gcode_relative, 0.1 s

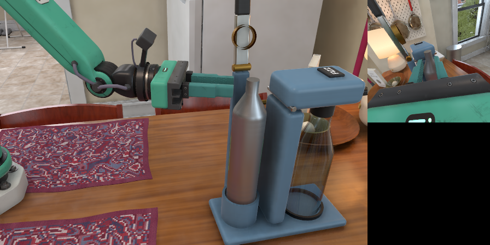R 494 233 1066, 90 43 -1, 43 -90 0, 29. Camera 719 -241 1288, -48 73 -49, 84 55 -1

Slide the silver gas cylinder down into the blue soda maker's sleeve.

G91 G1 X-13.5 Y-5.5 Z-0.5 A0.0 B0.0 C0.0 S68.6
